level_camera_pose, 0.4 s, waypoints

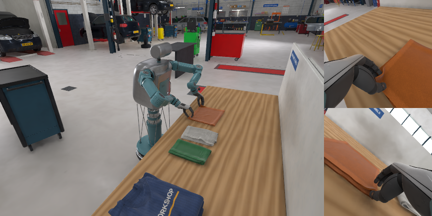R 226 791 1397, 38 91 -15, 77 -40 -50, 25, tips 15 27 124, 21 66 125, 4 67 125. L 361 792 1604, 4 87 -49, -72 -31 -62, 24, tips 15 -27 124, 21 -67 125, 4 -67 125. Base. Camera 1623, -1 45 89, 100 3 0
R556698599538591485577460450025t500500500i500500500m500500500 L590698651504587451428469438024t500500500i500500500m500500500 B500500500

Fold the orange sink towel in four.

R554695601537592486578461451033t500496500i500505500m500504500 L590697658503588452426470440033t500505500i500496500m500496500
